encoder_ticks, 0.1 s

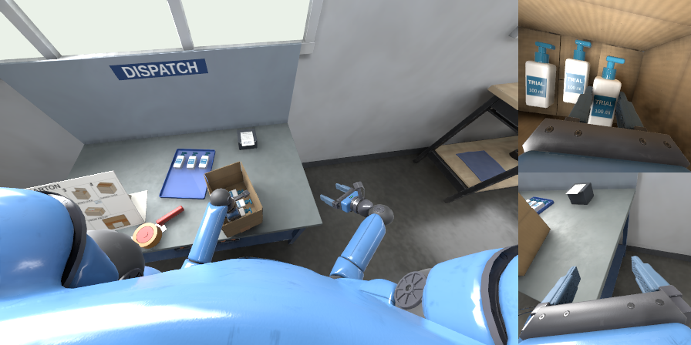R joints 36 -4 100 54 -82 104, 491 -291 138, 63 53 -57, 65 -76 0, 94. L joints -8 -14 113 9 -92 128, 364 141 63, 9 -17 -98, -87 -49 0, 43. Torso joints 725. Base. Camera 98 7 877, 53 6 -84, 11 -99 0
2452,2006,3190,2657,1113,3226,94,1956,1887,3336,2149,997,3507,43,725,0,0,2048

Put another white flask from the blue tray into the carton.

2453,2006,3190,2658,1112,3226,94,1955,1883,3286,2149,1053,3499,34,725,0,0,2048
